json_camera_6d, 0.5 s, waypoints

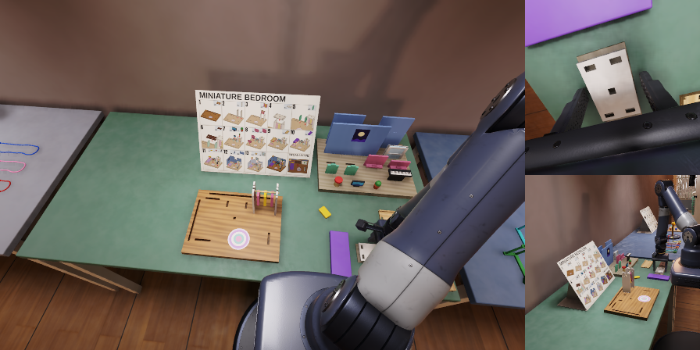R 347 239 767, 0 57 82, 8 -82 57, 72. Base. Head 5 55. Camera 787, 0 -57 -82
{"arm": {"position": [0.347, 0.239, 0.767], "rotation": [-0.996, -0.072, 0.045, 0.085, -0.818, 0.568], "gripper": 0.072}, "base": [0.000, 0.000, 0.000], "head": [0.095, 0.964]}

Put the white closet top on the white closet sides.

{"arm": {"position": [0.347, 0.240, 0.766], "rotation": [-0.996, -0.072, 0.046, 0.085, -0.819, 0.567], "gripper": 0.029}, "base": [0.000, 0.000, 0.001], "head": [0.095, 0.963]}
